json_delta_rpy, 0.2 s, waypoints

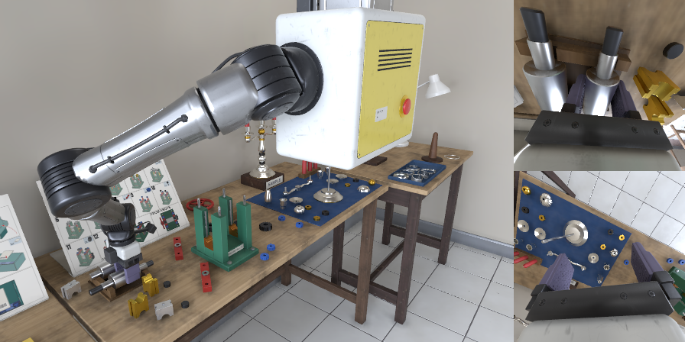R 327 -422 320, -31 -21 -93, -57 82 0, 94. L 477 321 36, 0 0 -100, -100 0 0, 42. Base. Camera -376 710 625, 64 -70 -32, -74 -67 -2

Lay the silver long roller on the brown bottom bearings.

{"left": {"position": {"x": 0.0, "y": 0.0, "z": 17.0}, "rotation": {"roll": 0.1, "pitch": 0.0, "yaw": -0.1}, "grip": 0.34}, "base": {"forward": 0.0, "left": 0.2, "turn_left": 0.0}}
